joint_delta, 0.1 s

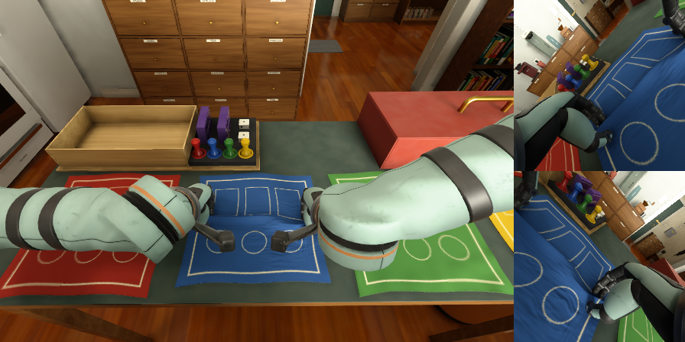R joints 130 56 -112 135 -150 84 -85, 483 -94 12, 0 0 -100, 100 -4 0, 16, tips 14 27 103, 18 53 104, 3 58 104. L joints 82 55 -60 134 84 -121 128, 492 96 11, 3 0 -100, -100 4 -3, 18, tips 13 -27 102, 18 -56 104, 4 -60 104. Torso joints 93. Base. Head 0 28. Camera 264 0 402, 67 0 -75, 0 -100 0

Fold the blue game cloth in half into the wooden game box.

R500499499501496502502495t500503500i500499501m500498500 L497499499499498502499519t499514502i500491501m500499501 B500500500
